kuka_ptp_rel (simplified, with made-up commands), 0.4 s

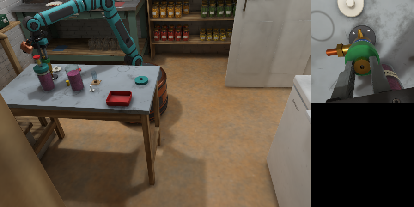R joints 43 14 81 0 84 -42, 609 -503 970, 0 0 -100, 1 100 0, 24. Base. Camera 2006 409 1674, -78 -9 -62, -7 100 -6

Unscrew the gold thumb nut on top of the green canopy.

PTP_REL {A1 -0.01, A2 0.00, A3 -0.01, A4 0.03, A5 0.02, A6 17.83}
GRIP(35.4)
